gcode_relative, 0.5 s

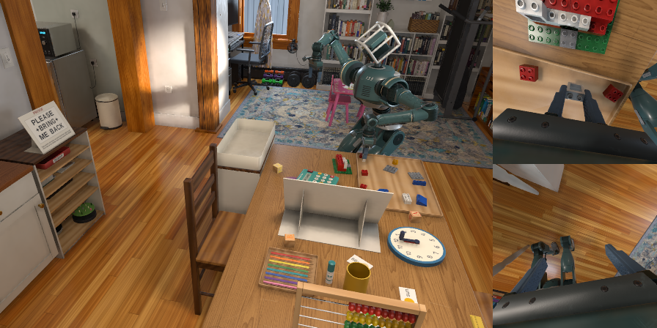R 321 -266 1054, 0 0 -100, 0 -100 0, 110. L 362 435 811, -1 0 -100, -51 -86 0, 31. Base. Camera 1613 1900 1768, -30 -82 -49, -94 34 1

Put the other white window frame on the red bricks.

T2 G91 G1 X53.2 Y-38.2 Z38.9 A-0.1 B-0.2 C1.0 S19.8
